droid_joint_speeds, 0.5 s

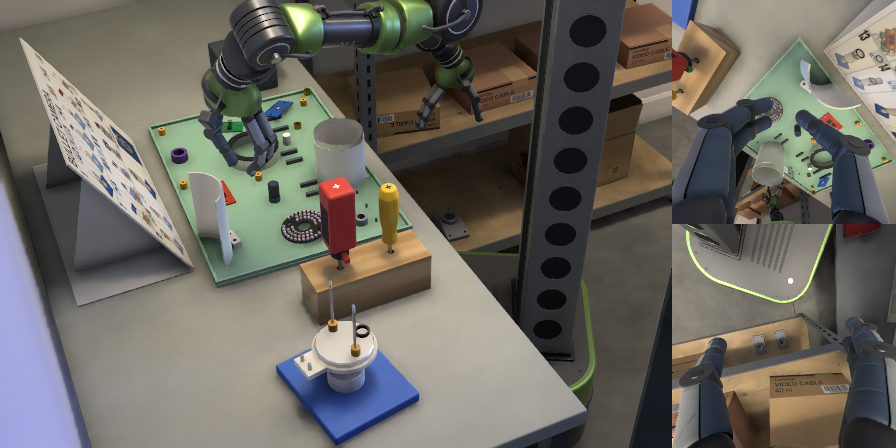R joints 20 -11 38 -22 -58 -30, 116 -246 655, 6 15 -99, 91 40 12, 126, tips 0 -75 146, 12 74 147, -12 74 147. L joints 46 6 103 33 -91 119, 424 499 1056, -5 4 -100, 93 -36 -6, 25, tips 0 22 145, 12 -21 147, -12 -21 147. Torso joints 839. Base. Camera 106 1667 1902, 12 -77 -63, -99 -12 -4

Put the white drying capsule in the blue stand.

[0.00, 0.00, 0.00, 0.00, 0.00, 0.00, 0.00, 0.000, 0.000, 0.000, 0.000, 0.000, 0.000, 0.000, 0.000, 0.000, -0.44, -0.30, 0.05, 0.04, 0.17, -0.20, 0.80, 0.000, 0.000, 0.000, 0.000, 0.000, 0.000, 0.000, 0.000, 0.000, 0.000, 0.000, 0.000, 0.000]
